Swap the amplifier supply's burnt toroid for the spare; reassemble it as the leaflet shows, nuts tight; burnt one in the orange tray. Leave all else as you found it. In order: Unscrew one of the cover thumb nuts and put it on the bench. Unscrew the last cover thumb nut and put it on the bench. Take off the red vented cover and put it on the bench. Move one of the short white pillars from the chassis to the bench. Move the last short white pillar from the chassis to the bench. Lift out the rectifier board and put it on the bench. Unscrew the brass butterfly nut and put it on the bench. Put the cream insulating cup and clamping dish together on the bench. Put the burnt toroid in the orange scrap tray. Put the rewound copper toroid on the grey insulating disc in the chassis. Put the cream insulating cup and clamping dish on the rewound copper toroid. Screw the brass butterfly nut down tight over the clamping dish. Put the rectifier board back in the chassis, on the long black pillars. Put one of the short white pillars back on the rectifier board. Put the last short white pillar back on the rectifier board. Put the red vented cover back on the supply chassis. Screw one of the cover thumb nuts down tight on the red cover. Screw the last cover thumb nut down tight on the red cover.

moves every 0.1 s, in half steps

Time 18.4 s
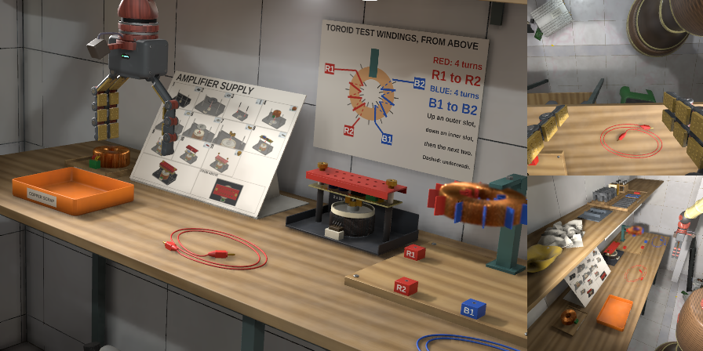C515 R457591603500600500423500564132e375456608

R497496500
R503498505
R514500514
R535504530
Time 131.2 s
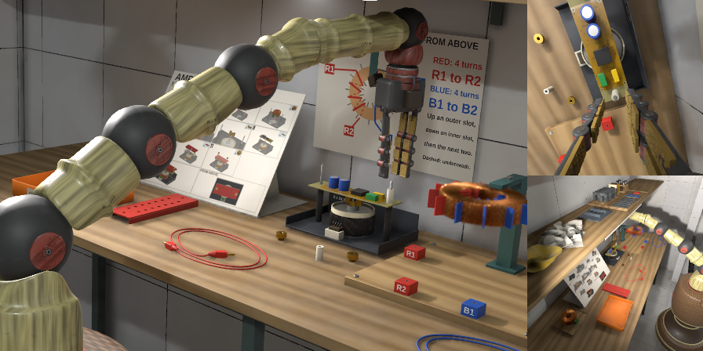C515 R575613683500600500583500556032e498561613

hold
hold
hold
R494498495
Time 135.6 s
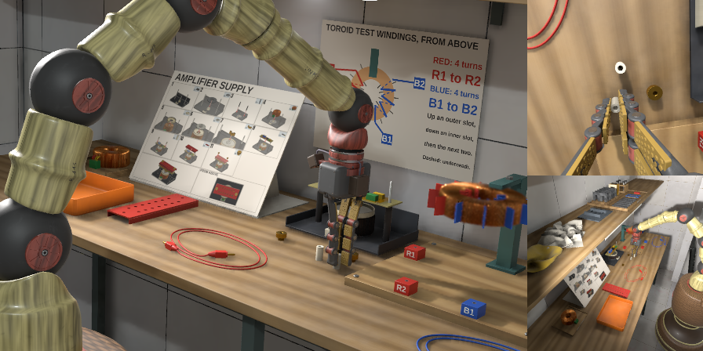C515 R547648644499600500575501566010e474528586

R498506499
hold
hold
hold
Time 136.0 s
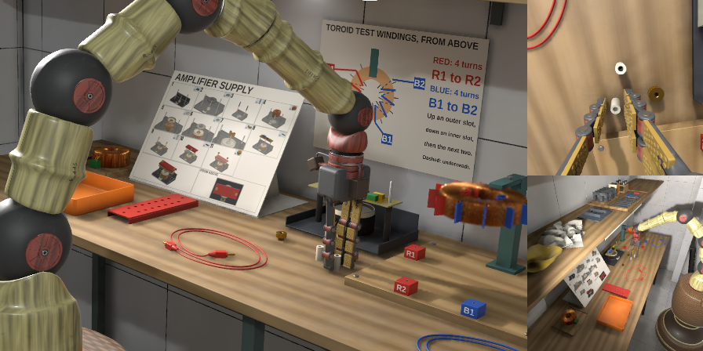C515 R546649644499600500575501566031e474529587

hold
R498496499
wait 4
R500496500
R502494501
hold
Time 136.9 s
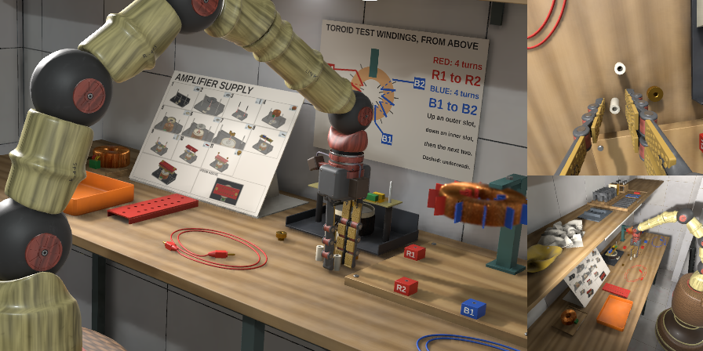C515 R547649644499600500575501566032e475529587

hold
hold
R498484499
R498464499501500498510
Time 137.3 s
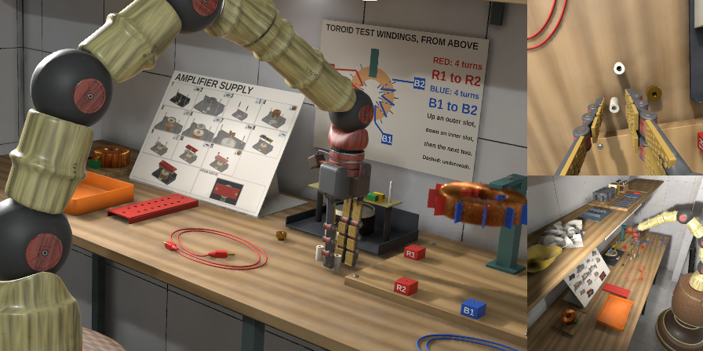C515 R547647644499600500575501566032e474528587

R498432499
R498410499
R501402506500498500500
R503414518
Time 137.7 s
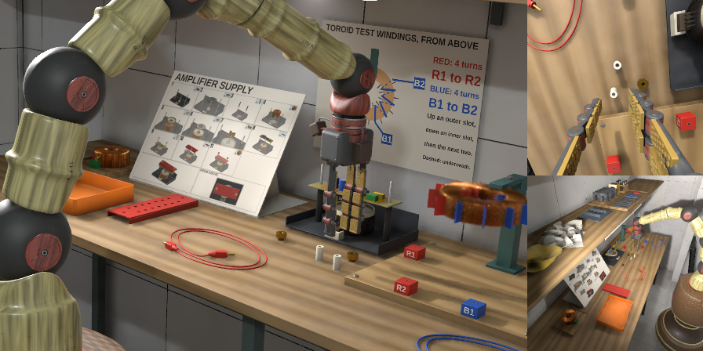C515 R547632645500600501575499566042e470523583

R512440548499496502500
R522462579499494502500
R528476602499492502500
R528478612500492500500
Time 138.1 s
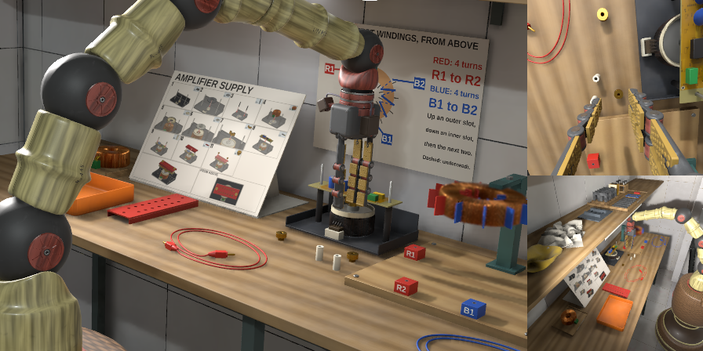C515 R551623659500600500572501569042e474528591

R528476612500492500500
R526474611501492498500
R526476605501492498500
R525480600501492498500
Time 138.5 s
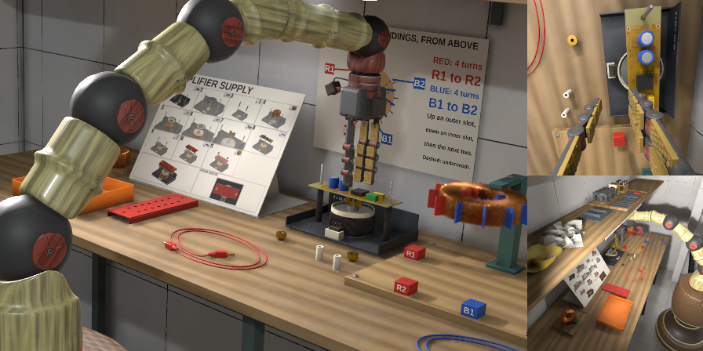C515 R557617684500600499568501574042e483541607

R521484583
R517490565503496500500
R510502536
R503514512
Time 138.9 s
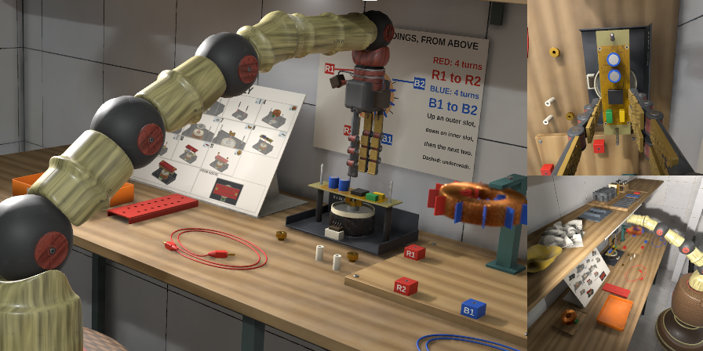C515 R560617696500600499566501575042e490557618

R498514499
R498506496
hold
hold
hold
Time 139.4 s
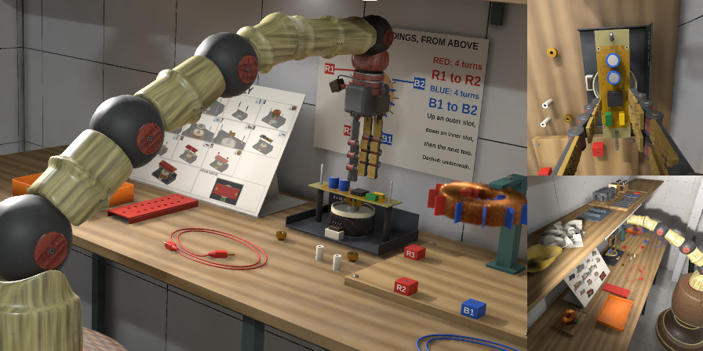C515 R560619696500600500566500575042e490557618

hold
hold
R498496493
hold
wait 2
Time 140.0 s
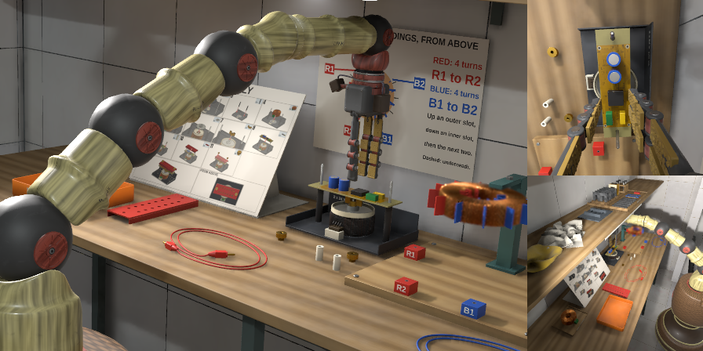C515 R560618696500600500566500575042e489556617

R498508499
R498520499500498500500
R498532496
R498536496500500500476
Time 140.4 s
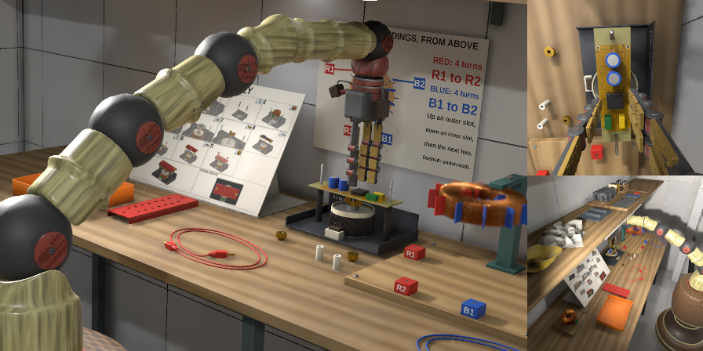C515 R560621696500600500565500576042e489557618

R498530496
R500518497
R498506496
hold
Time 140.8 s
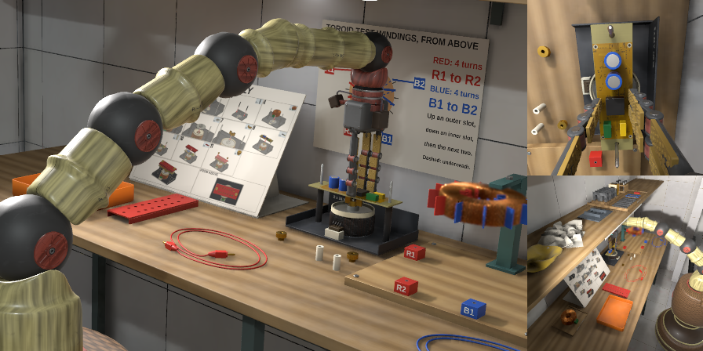C515 R560627696500600500565500576040e489557617

hold
hold
hold
hold
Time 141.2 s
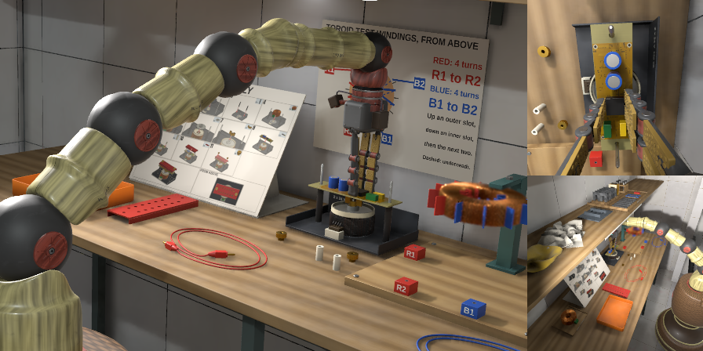C515 R560627696500600500566500576028e489557617

R498492496
R498480496
R500458497
R497438497
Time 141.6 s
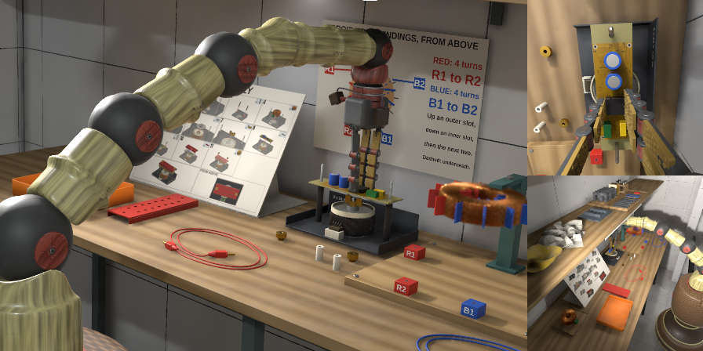C515 R560624696500600500565500576027e489557618

R498430496
R498436496
R498450496
R497468495
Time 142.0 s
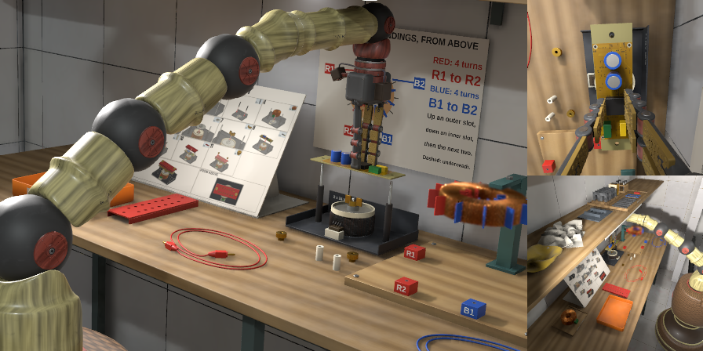C515 R560612696500600500565500576027e490558619

R486488489
R475504480
R458514469
R448520463
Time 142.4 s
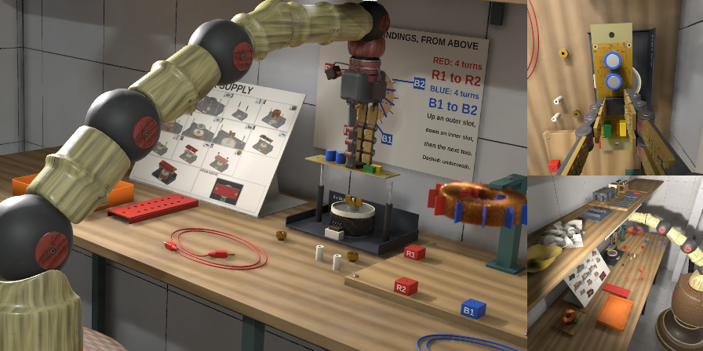C515 R557612694500600500565500576027e486549614

R434532460
R426540458
R412542460
R399536463
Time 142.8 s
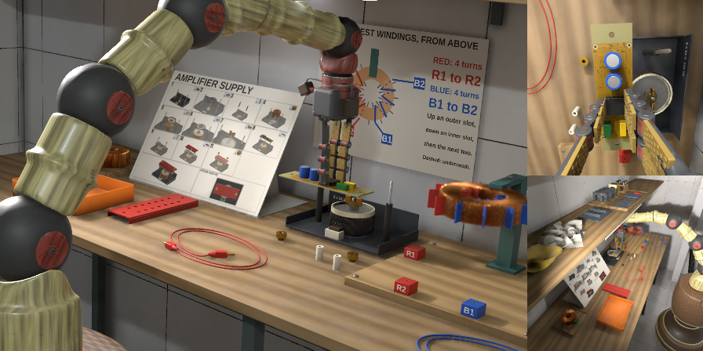C515 R541621685500600500566500576027e474535605

R392536475
R391538489
R395544513499498502500
R400546532
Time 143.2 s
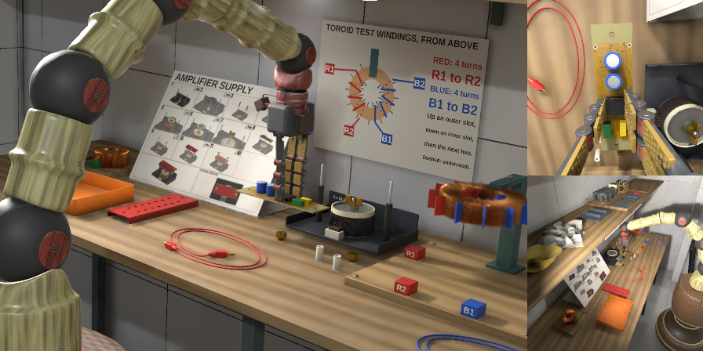C515 R519629683501600500565500576027e462527601

R409544553
R420540564
R437532565
R452524559
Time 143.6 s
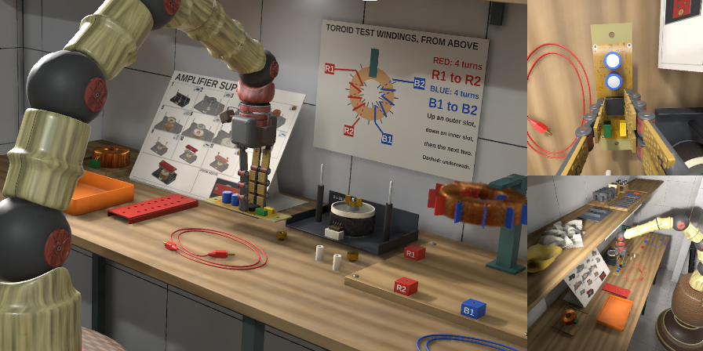C515 R504638694500600499565501576027e457531609

R463518555
R469516552
R479526539
R486536524503500500515
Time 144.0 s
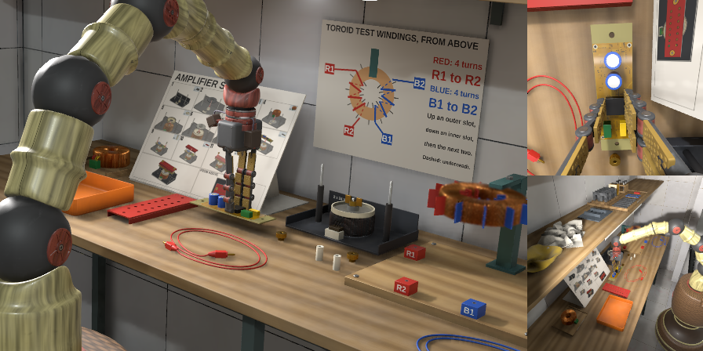C515 R496644707500600499565501576027e456537617

R494536508
R499522502
R500508497
hold
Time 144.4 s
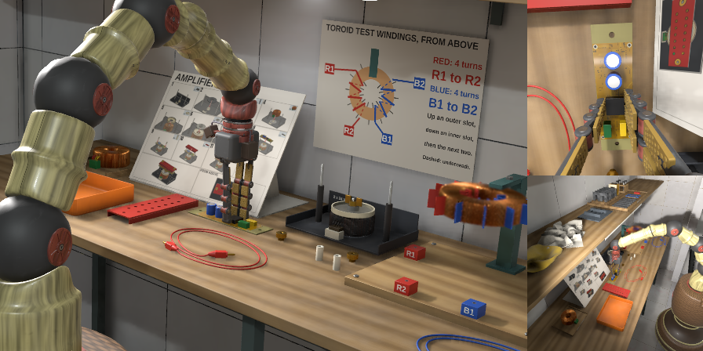C515 R495649708500600500565500576030e456539619

hold
hold
hold
hold
R500484497
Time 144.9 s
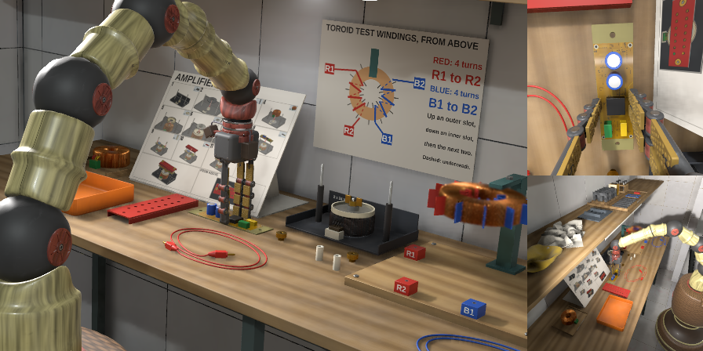C515 R495649708500600500565500576042e456539619

R501462498499500502492
R503426497500500500494
R509404495
R534410486
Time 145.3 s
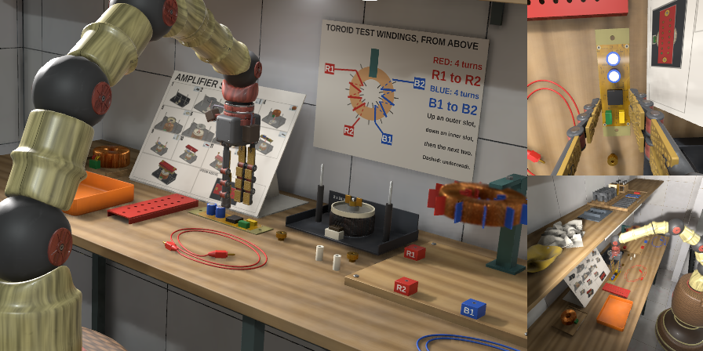C515 R496637708500600500565500576042e455535615

R566436478
R597468468
R616484464
R622488459
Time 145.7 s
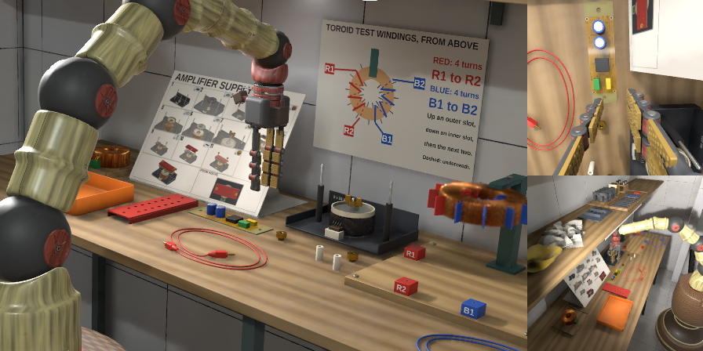C515 R513629703500600500565500576036e462535613

R622488459
R623486465500502500500
R623488471
R622492485
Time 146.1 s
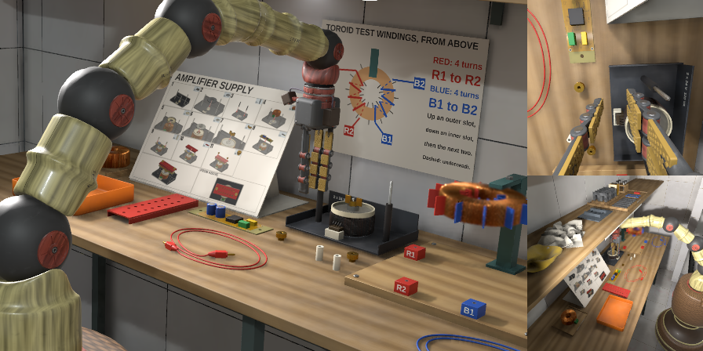C515 R538627696499600500565501576036e476542613

R612494498
R585498506
R553498507
R523496503
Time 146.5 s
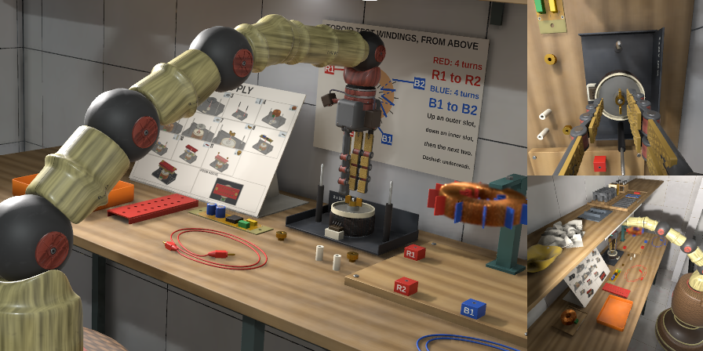C515 R557627697499600500565501576036e488556618

R506494499
hold
hold
hold
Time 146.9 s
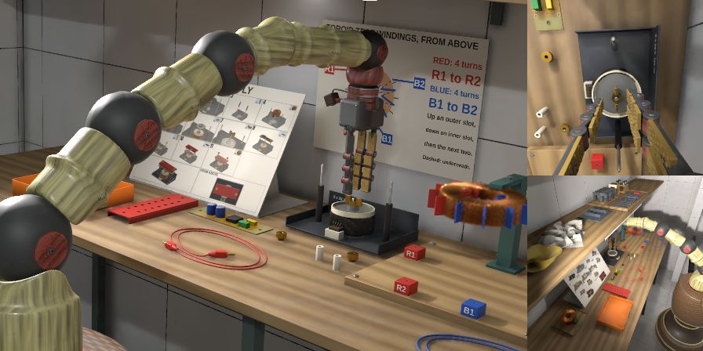C515 R558626697500600500565500576036e488556618

R498498499
R498498499
R497498500
hold
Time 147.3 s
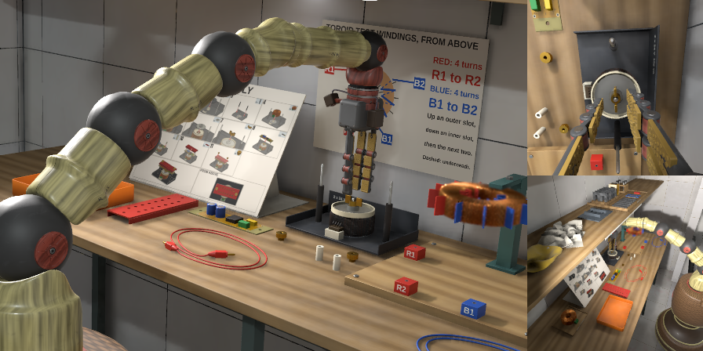C515 R558627698500600500565500576036e488557618

R498496499
hold
hold
R499506494
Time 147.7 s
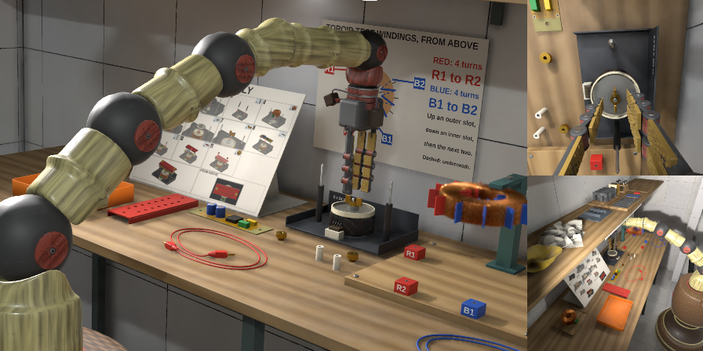C515 R558627698500600500565500576036e488557619

R499516494
R499526494
R500528497501500498472
R500522497
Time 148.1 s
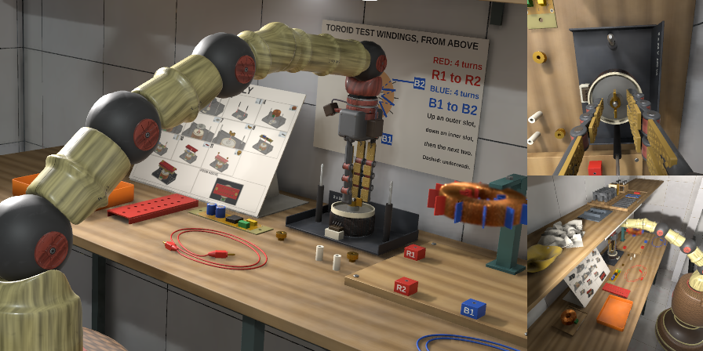C515 R558632698500600500565500576036e488557618

R498514496
R498504496500500500500
hold
hold
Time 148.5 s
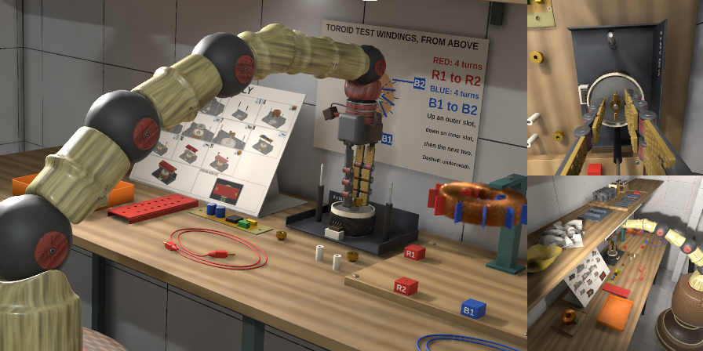C515 R558634698500600500565500576026e488557618

R498498499
hold
hold
R500498497500456500500
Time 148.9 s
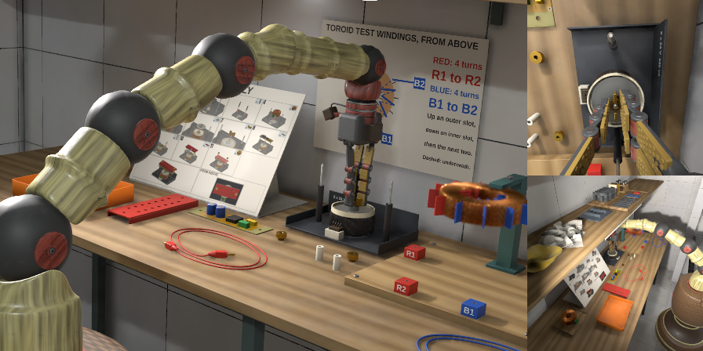C515 R558634698500600500564500577015e488558618

R500498497500412500500
R500498497500390500500
R500498497500388500500
R500496497502386501500
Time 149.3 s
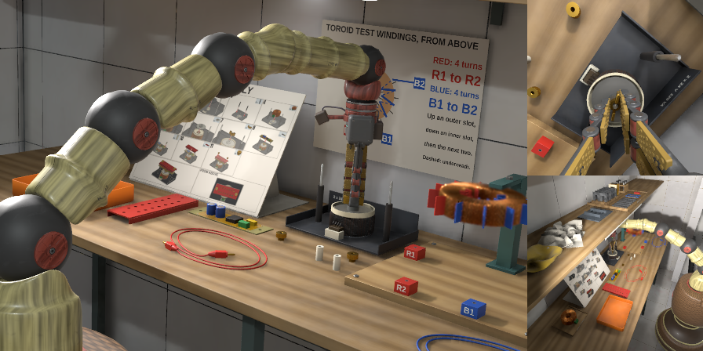C515 R558634698501600500493500600014e488557618

R500496497500388503500
R500496497499388502500
R498496499500388500500
R498496499500388500500
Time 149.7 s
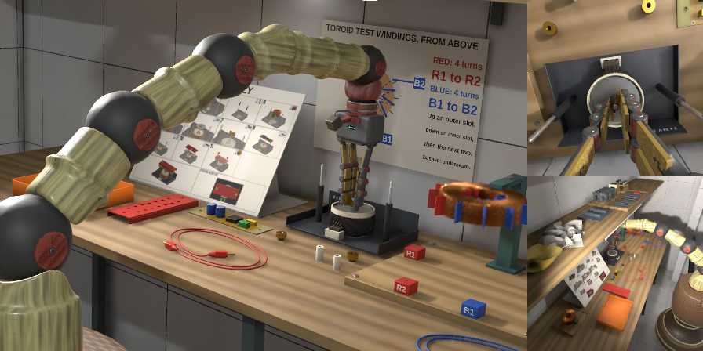C515 R558634698500600500424500565014e488558618

R498496499500388500500
R498496499502388501500
R498496499502388501500
R498496499500388500500
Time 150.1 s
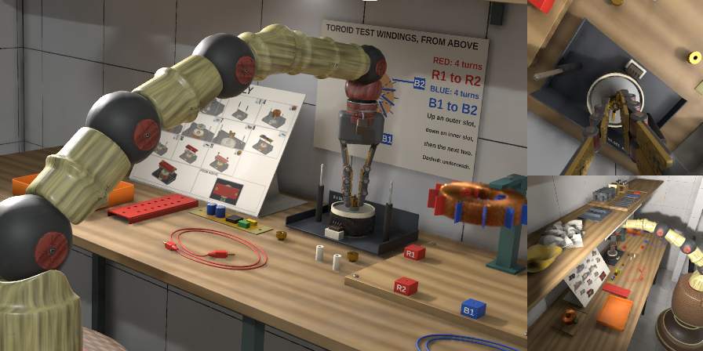C515 R558634698500600500400500492014e488558618

R498496499500388500500
R498496499500388500500
R498496499500388500500
R498496499499388502500
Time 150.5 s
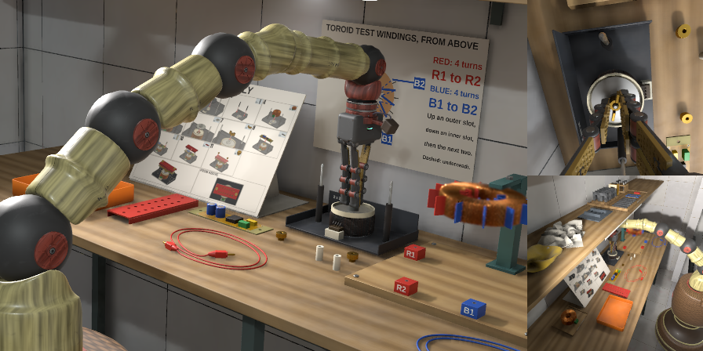C515 R558634698501600500436500423014e488557618

R498496499499390502500
R498496499500390500500
R497496497502388501500
R497496497502388501500
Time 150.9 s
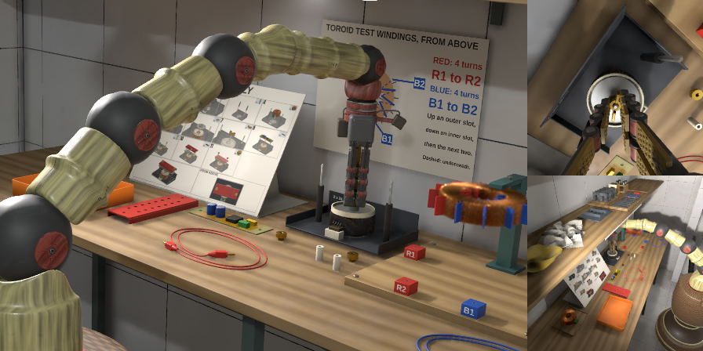C515 R558634698500600500509500400014e488558619

R497496497502392501536
R497496497500416500500
R497496497500446500500
R497496497502474501500
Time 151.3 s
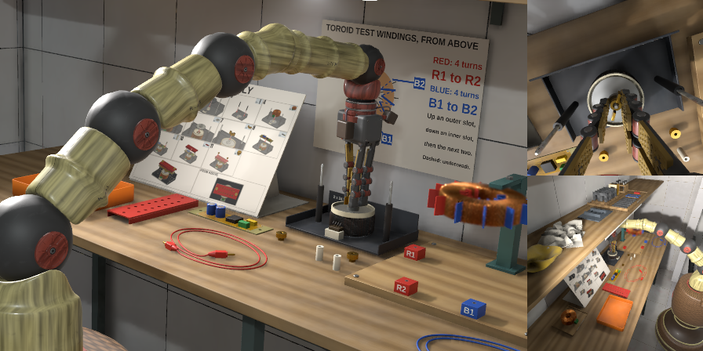C515 R558634698501600500558499418022e488557619

R500498497502490501500
hold
hold
hold
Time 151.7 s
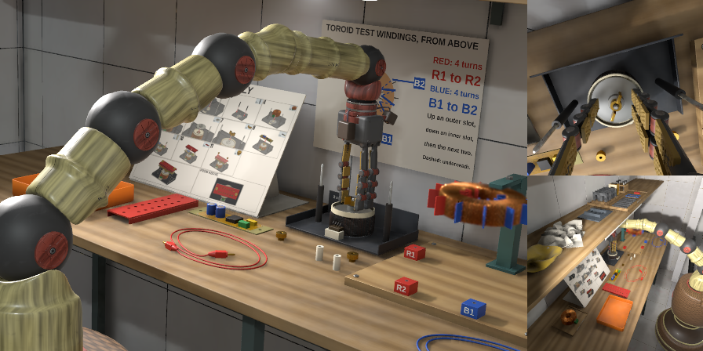C515 R558634698500600500559500420050e488558619

hold
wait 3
R498496496
hold
hold
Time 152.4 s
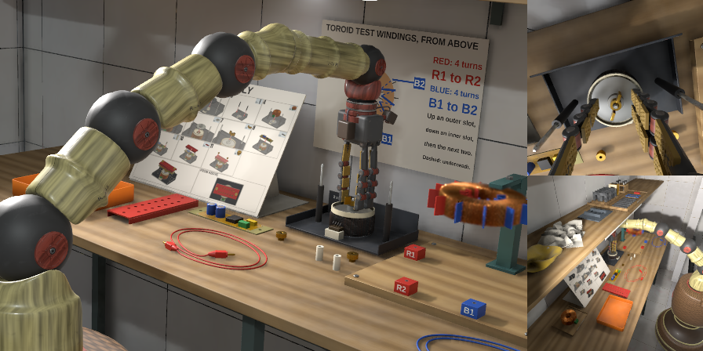C515 R558634698500600500559500419050e488557618

R498496496
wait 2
R498498496500546500500
R500498497500592500500
R500498497500614500500
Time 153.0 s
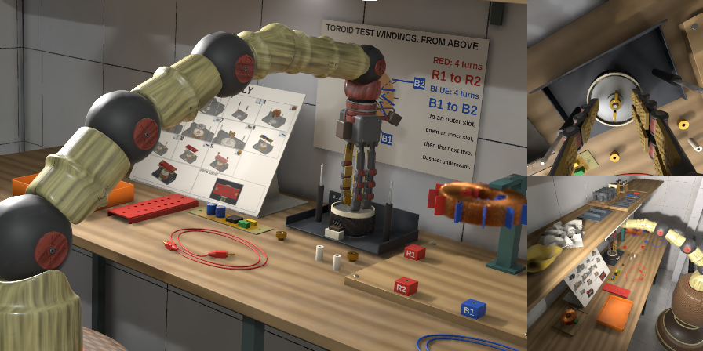C515 R558634698500600500532500405050e488557618

R500496497500614500500
R501496496500614500500
R501496496500616500500
R500496497500616500500
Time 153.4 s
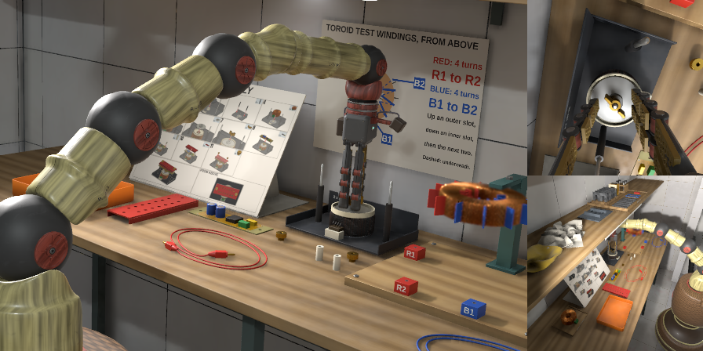C515 R558634698500600500453500412050e489558618

R500496497500616497500
R498496496500614497500
R498496496500614500500
R498496496500616500500
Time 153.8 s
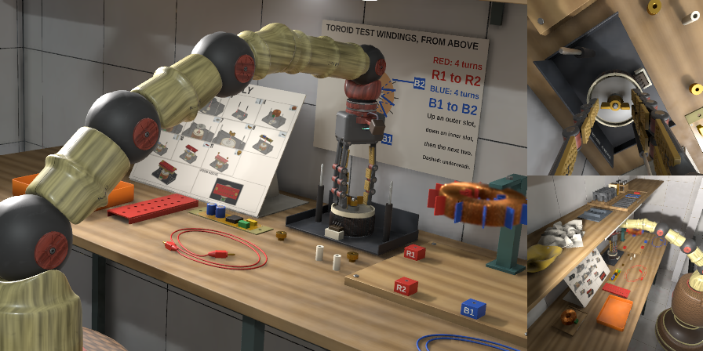C515 R558633698500600500404500473050e488557618

R500498497500616500500
R500496497500616500500
R498496496500614500500
R498496496501614498500
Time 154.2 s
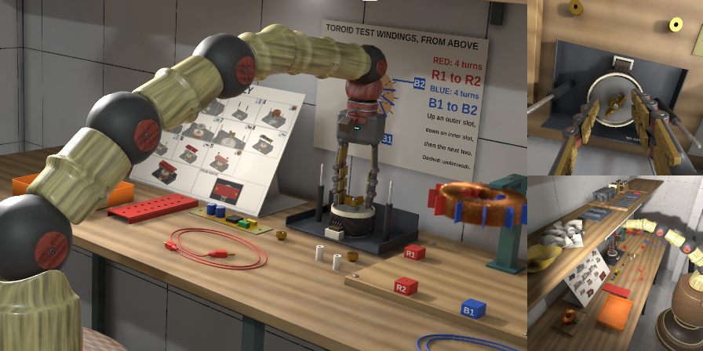C515 R558634698500600500415500552050e489558618

R498496496501616498500
R498496496500616500500
R498498496500616500500
R498498496500614500500
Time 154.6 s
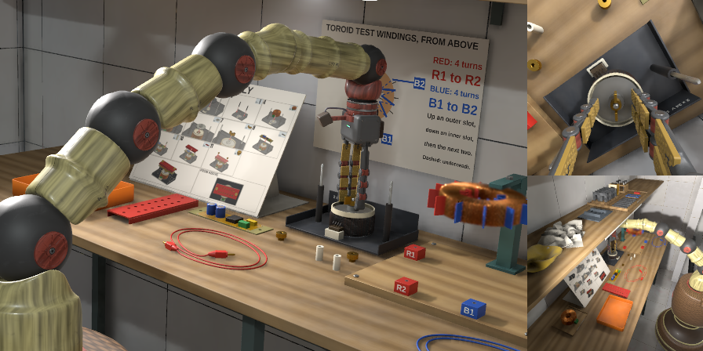C515 R558634697500600500480500598050e488557618

R497496497500614500500
R498496496500616500500
R498498499501616498500
R498496499501614498500
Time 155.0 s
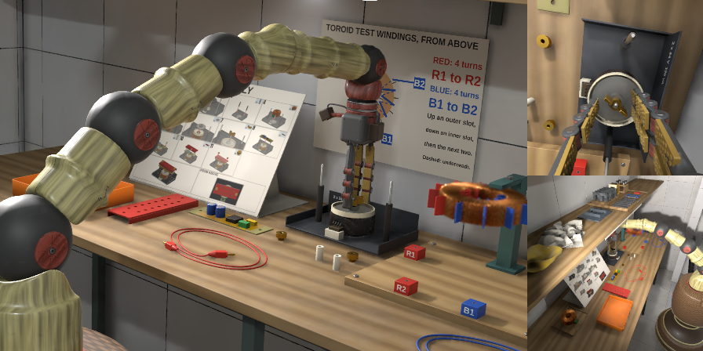C515 R558634697500600500550500587050e488557618

R497496497500614500500
R498496496500616500500
R500498497500616500500
R500496497501616498500
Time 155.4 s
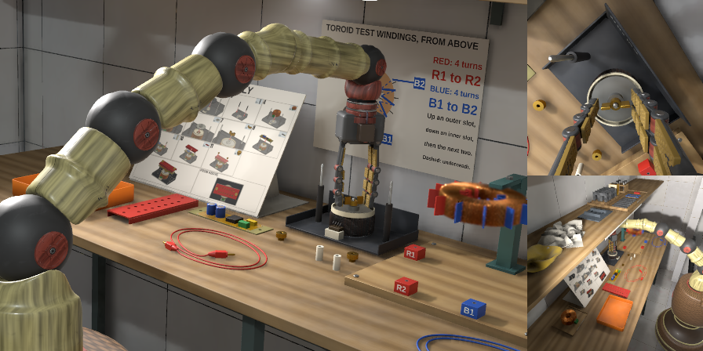C515 R558634698500600500599500513050e488557618

R498496499501610498460
R497496497500584500460
R497498497500554500460
R500498497500526500500
